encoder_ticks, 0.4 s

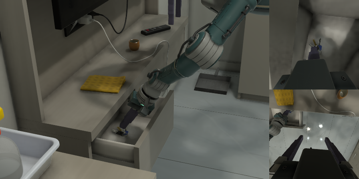R joints 94 7 -83 94 -86 97 -92, 295 17 349, 0 0 -100, 0 -100 0, 80. L joints 31 43 -75 72 14 -30 -2, 400 265 36, 56 0 -83, -78 -35 -53, 0. Torso joints 530. Camera -57 1306 762, 33 -82 -46, -93 -35 -3
3115,2124,1098,3117,1072,3148,999,80,2401,2542,1190,2873,2204,1704,2023,0,530

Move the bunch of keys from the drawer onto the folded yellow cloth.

3115,2124,1098,3117,1072,3148,999,80,2401,2533,1190,2857,2198,1713,2023,0,530
